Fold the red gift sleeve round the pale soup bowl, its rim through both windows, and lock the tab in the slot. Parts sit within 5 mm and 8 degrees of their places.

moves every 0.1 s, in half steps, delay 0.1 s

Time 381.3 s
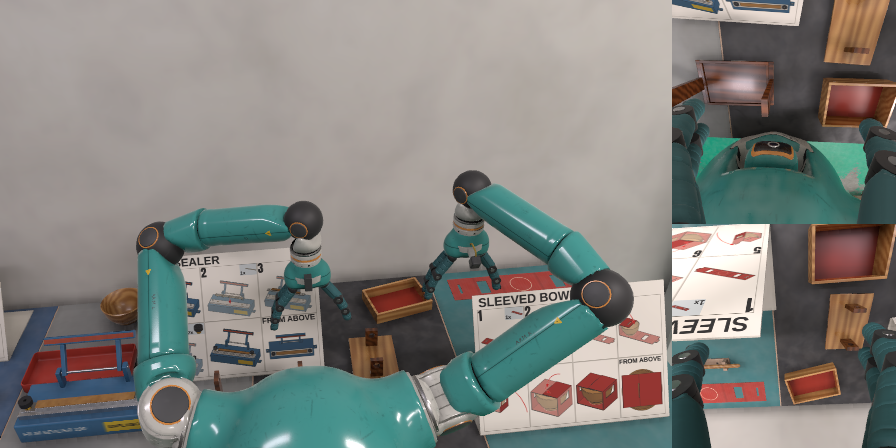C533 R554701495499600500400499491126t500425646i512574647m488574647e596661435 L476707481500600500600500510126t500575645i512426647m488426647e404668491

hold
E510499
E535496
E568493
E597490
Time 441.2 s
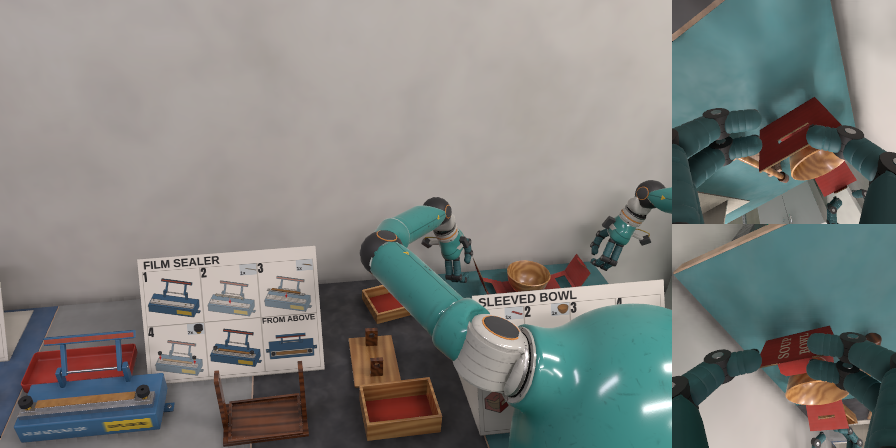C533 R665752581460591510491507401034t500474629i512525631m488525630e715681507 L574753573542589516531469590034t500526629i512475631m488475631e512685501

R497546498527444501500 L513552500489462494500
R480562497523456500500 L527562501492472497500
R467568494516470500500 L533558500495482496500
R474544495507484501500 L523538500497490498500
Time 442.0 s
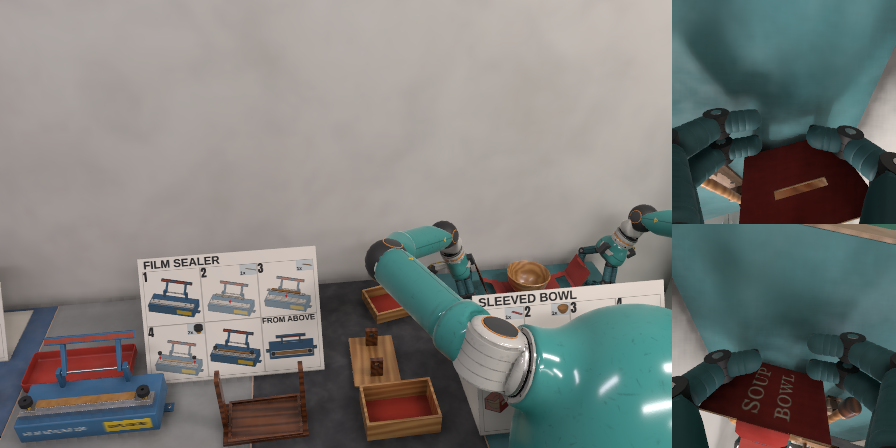C533 R660766580456589511526524406034t500474629i512525631m488525630e714691508 L580766573541589520508475596034t500526629i512475631m488475631e516691503

hold
R490506500t500494500i500506500m500506500 L510506500t500506500i500494500m500494500
R481512498501502498500 L520512500500502500500
R477516497i500505500 L524514501
R477512497504502501500e495496503 L522512502503500502500
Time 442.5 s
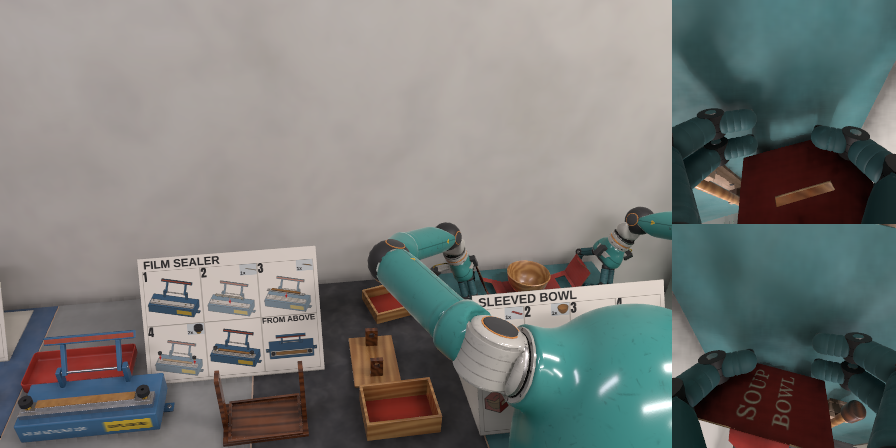C533 R657768580457590512525524406044t500469629i512530631m488530630e713692509 L583768574541589519509475596044t500531629i512470631m488470631e518692505

R477504500520500503500 L520504503519500502500
R482494501535500504500 L520494503534500502500e490468497
R480486500533510500500 L522484502532492507500e500450503
R477478497522518494500 L524476501520484510500e521446512
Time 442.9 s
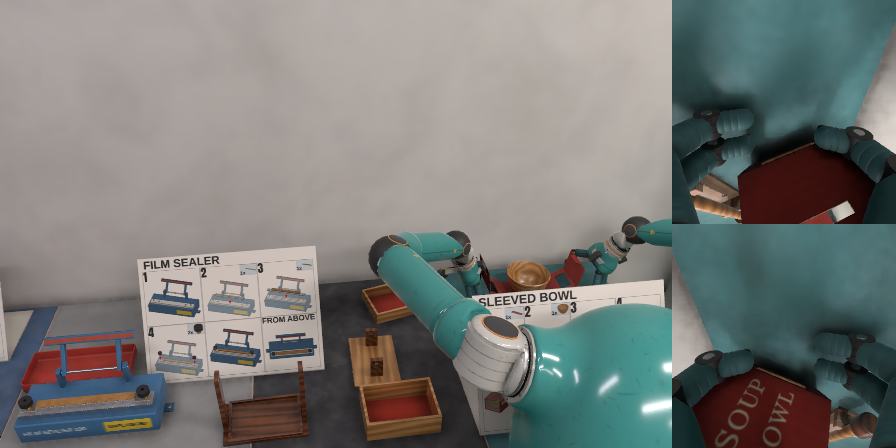C533 R653767580457585530522542412046t500468629i512531631m488531630e717688507 L588768575538585536508458590046t500532629i512469631m488469631e518686505

R475472496505514487500 L523474503503486512500e535456514
R478468498494506482500 L520470503490492515500
R478472498494498485500 L520474500492500514500
R477478497499494489500 L524478501497506510500
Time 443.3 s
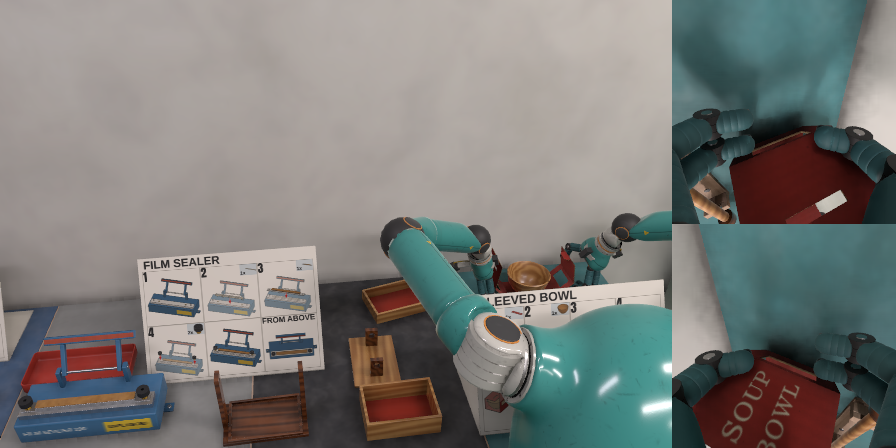C533 R648761580467589533521541411046t500468629i512531631m488531630e712679509 L592762575527589537506460591045t500532629i512469631m488469631e526679508

R474480497501490496500 L523480503501510506500
R473482499501488498500t500500501 L525484504502512501500
R477488500503488500500 L523488503502512501500
R478490498503490500500 L522490502503510500500
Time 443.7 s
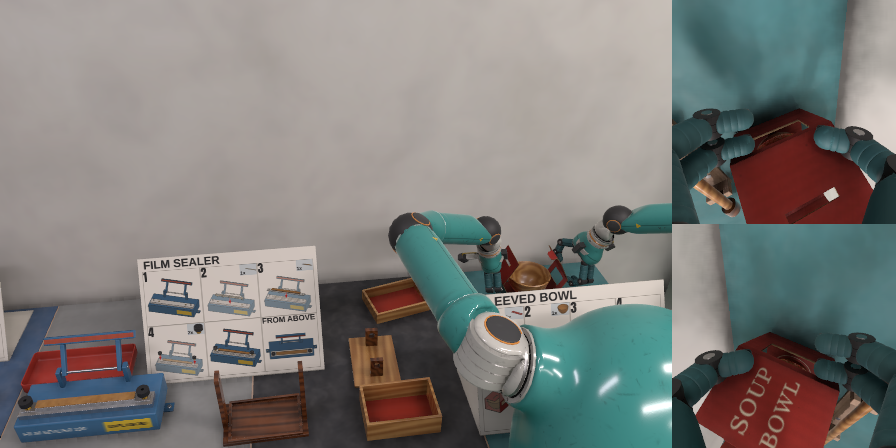C533 R642757580467589531530541414046t500468630i512531631m488531630e709677511 L598758576528589536515459590045t500532629i512469631m488469631e529678509

R484492498506488502500 L518492499506512499500
R487492495511486506500 L517492498508516499500
R492494494517482508500t500499500 L517492498514522498500
R491494495521478512500 L514492498519526495500
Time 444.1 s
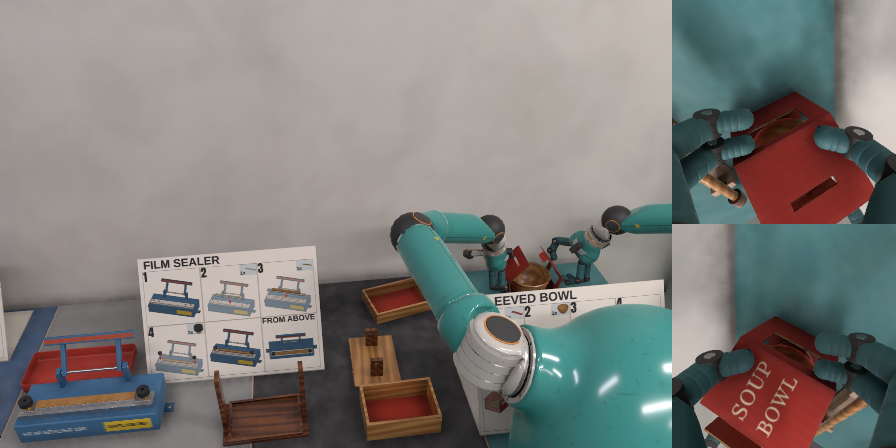C533 R640756579461585534537549421046t500468630i512531631m488531630e711678510 L601756575533587538525453585045t500532629i512469631m488469631e529678509

R492494497523476513500 L514494498521528493500
R492492497522474514500 L513496500517530495500
R494494495520474513500 L513496500508530499500
R494494495520474513500t500501499 L512498501500526503500
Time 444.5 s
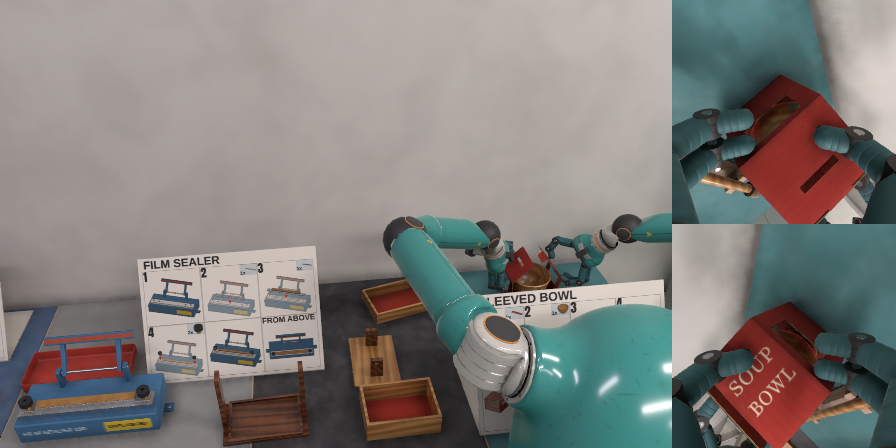C533 R638754578446575539545564438047t500467630i512531631m488531630e718683506 L604755575544581539541443572045t500532629i512469631m488469631e525680508

R494494495516474512500 L512504501493520509500
R494496498513476510500 L509506502486516515500
R491498498506480502500 L506506502480508515500
R487500497499484494500 L504506501480500515500
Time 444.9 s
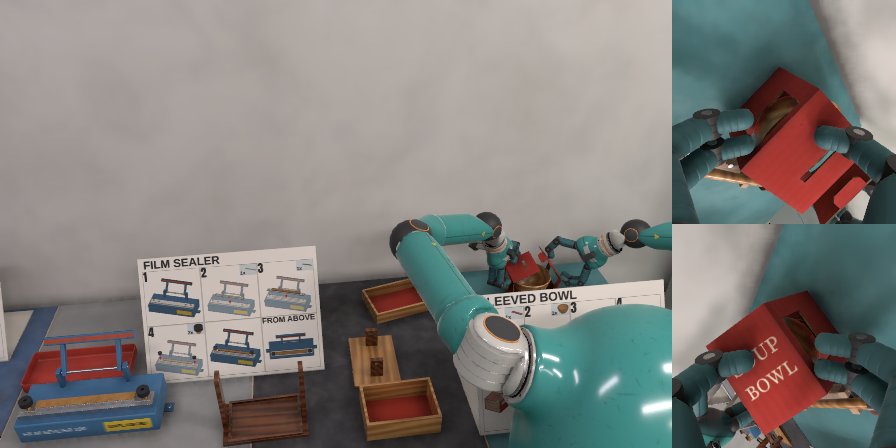C533 R636753577436569534552571453046t500468629i512531631m488531630e721690504 L606756575539589525554456572045t500532629i512469631m488469631e531683510

R483502499493486487500 L503504502484496510500
R484504500488488480500 L502504501488492509500
R489504501486492479500 L499504502492492507500
R493504502488498480500 L499502502496494502500
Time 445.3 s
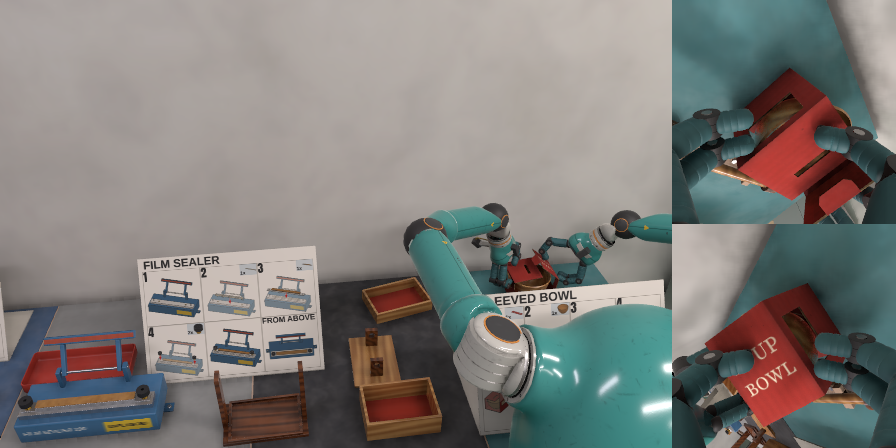C533 R633754577442578524563561452046t500468629i512531631m488531630e714688508 L606757575533592520553465577045t500532629i512469631m488469631e538683512

R496504502492500484500 L500502500497496500500
R499504502494502488500
Rt500499501
R500500500 Lm500499500
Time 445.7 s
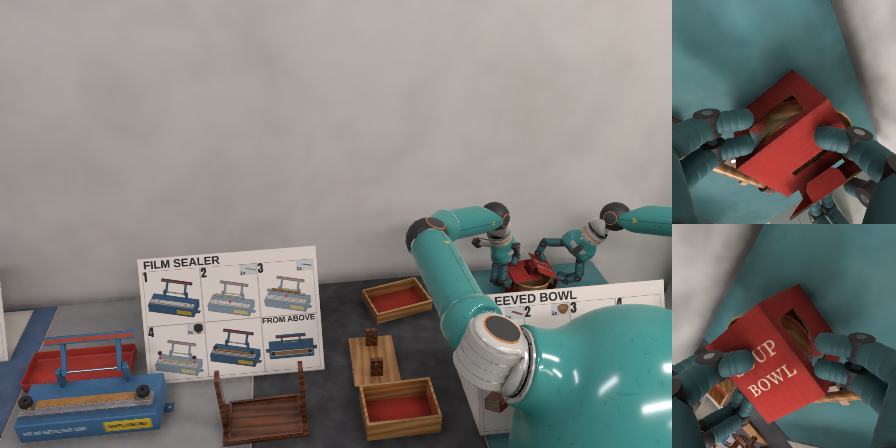C533 R633755577449584520567553449046t500468629i512531631m488531630e710686511 L606757575533593519552466578045t500532629i512469631m488469631e538683512

Lt500501501
hold
R499500502498500499500
R497500500 Lt500500501
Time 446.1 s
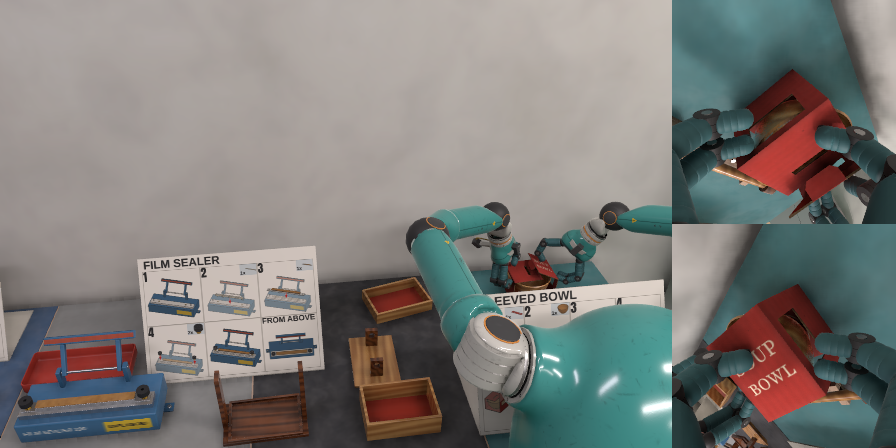C533 R633755577450584520567553448047t500467630i512531631m488531630e710686511 L606757575533593519552466578046t500533630i512469631m488469631e538683512

R493502499498498496500 L502502501499500502500
hold
Rt500501500
hold
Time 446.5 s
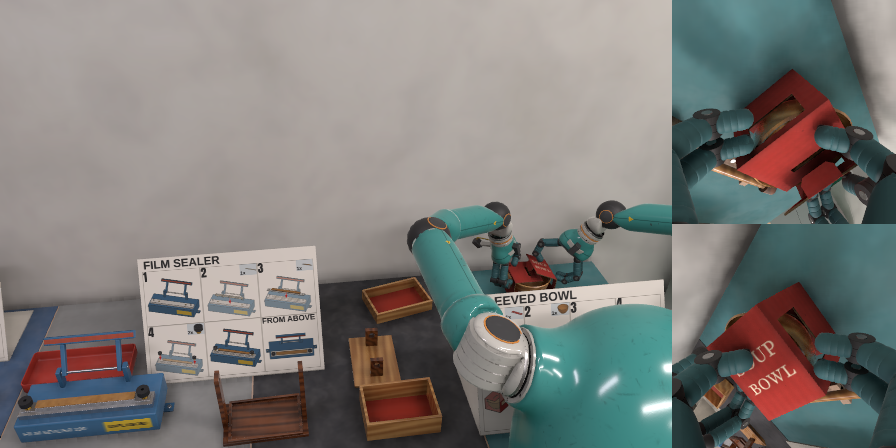C533 R632755577451585519569551449047t500467630i512531631m488531630e708686512 L606757575532593519552466578046t500532630i512469631m488469631e539683512

hold
hold
R500500500 Lt500500499
hold
Rt500500499
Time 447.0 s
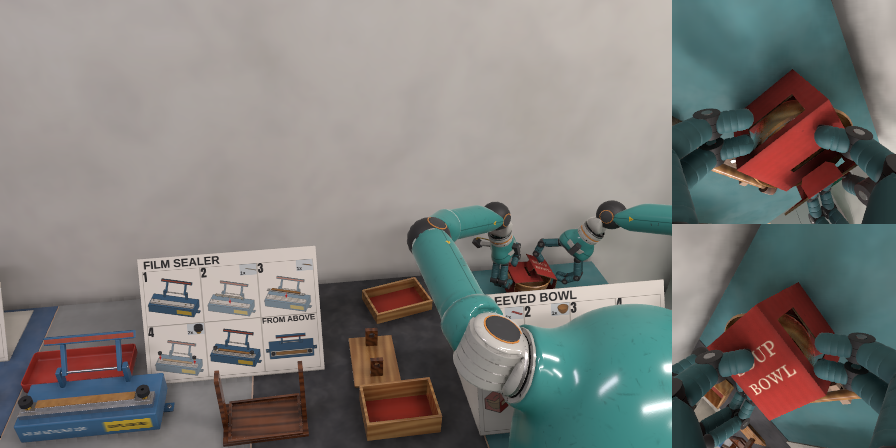C533 R632755577451585519569551448046t500468630i512531631m488531630e708686512 L606757575532593519552466579046t500532630i512469631m488469631e539683512

R500500500497502498500 L500500500
R502502501495502493500 L500500500501500498500t500500501m500501500
R499502502495502491500
R497502500493500489500t500500501
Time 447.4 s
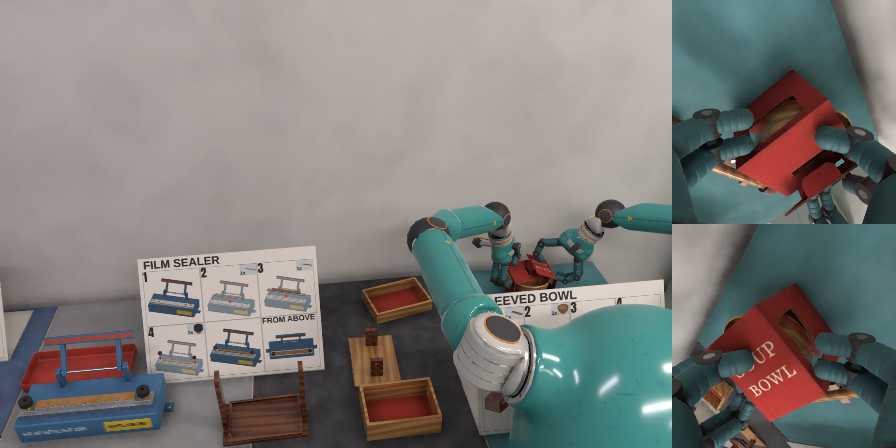C533 R632755577454587517570547446046t500468629i512531631m488531630e706685513 L606757575533593519552465578046t500532629i512469631m488469631e538683512

R497504500493498492500
R499504502493498492500
R499504502495500491500 Lt500500501
R497502500495500491500 L500500500501500498500
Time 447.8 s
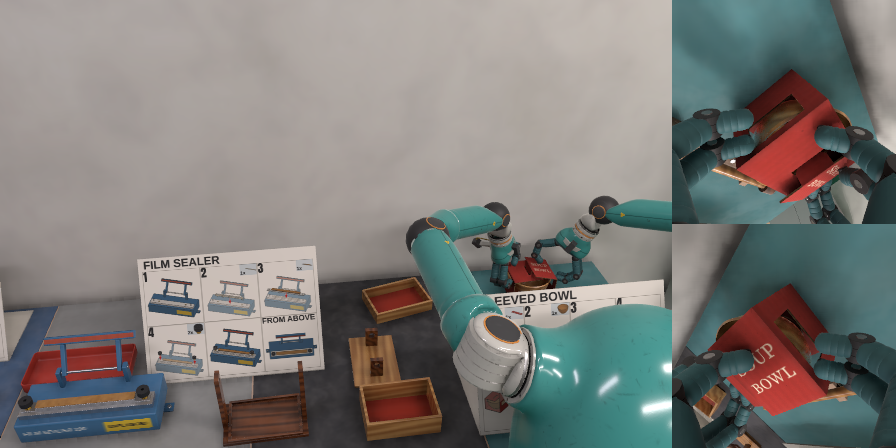C533 R632756577459590513573541445046t500468629i512531631m488531630e702684515 L606757575533593519552465578046t500532630i512469631m488469631e538683512

R497502500495500491500
R497504500493498489500 L500500500503500500500t500500501
R499504502495500491500t500499500 L500500500504500498500
R499504502495500493500 L500498500
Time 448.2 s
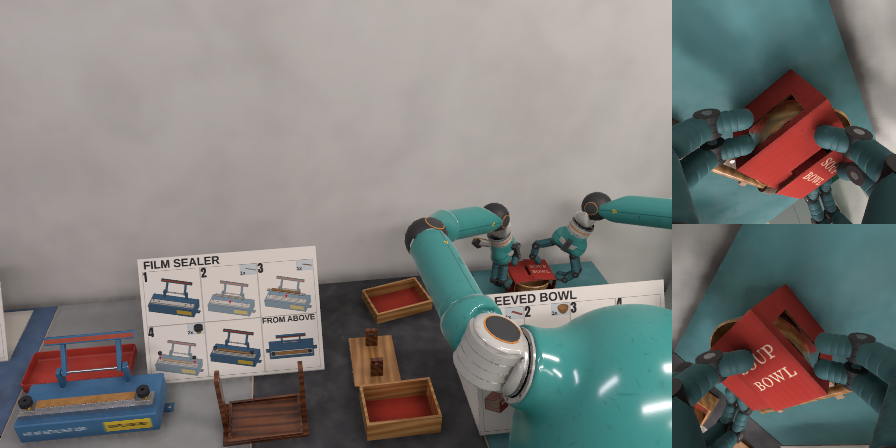C533 R631756577466594508576532443046t500469629i512531631m488531630e697684516 L606757575534592521551463577046t500532631i512469631m488469631e537683511

R500504500 L500498500501500498500t500500499
L502498501501500498500
Rt500499501 L502500501
Lm500499500
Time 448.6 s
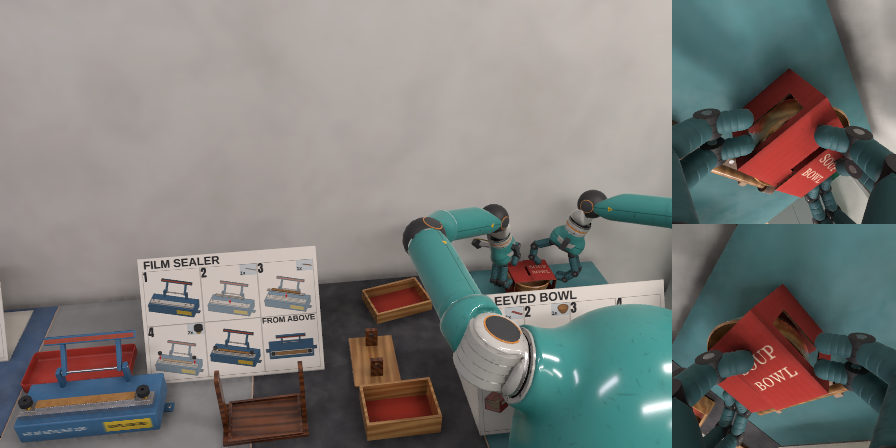C533 R631756577467594507576531443046t500468629i512531631m488531630e696684517 L606757575535591522551462577046t500532630i512469631m488469631e536683511

R502502501500500500500t500497504i500504504m500504504 L500500500500498500500t500503502i500495505m500494505
R507496501505502507500t500491512i500512515m500512515 L492496501501494498500t500506509i500489514m500486515
R514486501510502513500t500483517e540490485 L482490501501490498500t500510514m500486516
R522474502507502511500t500487514 L476476499501490498500m500493510
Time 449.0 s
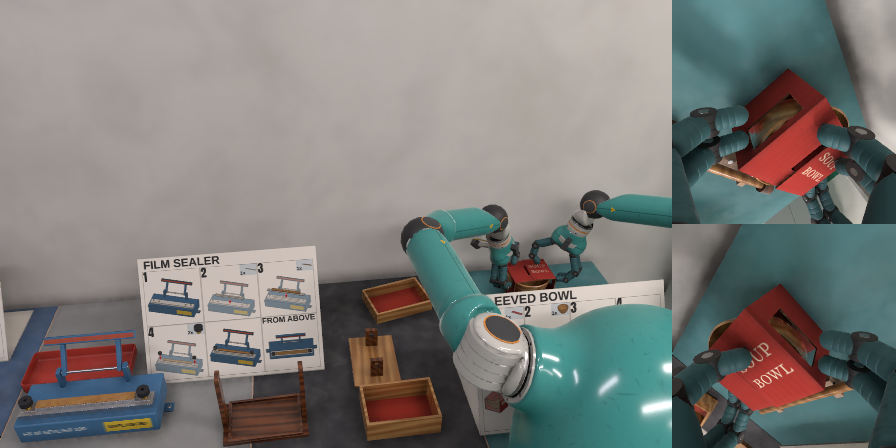C533 R633755577463592511574536444064t500460639i512542643m488541642e701683515 L605756576534591524547461579063t500538638i512459642m488457643e534681511

R526460503t500495506 L474462497t500505506i500498503m500500502
R530448503 L467452497t500504502
R535442504t500503498 L464444497t500501500
R538440504 L464440497e470462484
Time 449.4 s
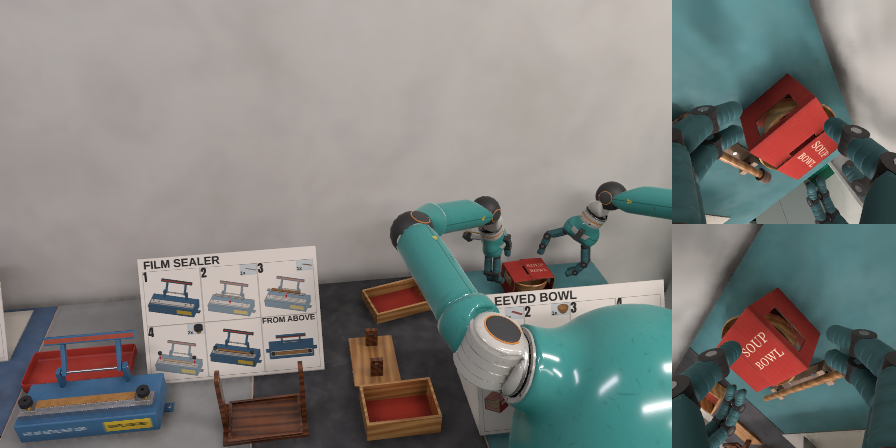C533 R639744578461591512573538444071t500455646i512543646m488543645e706678512 L598746575534590525545460580070t500545645i512457645m488457645e527675508

R536444503 L466442498
R522466502 L477466497
R506486502 L493488499
hold
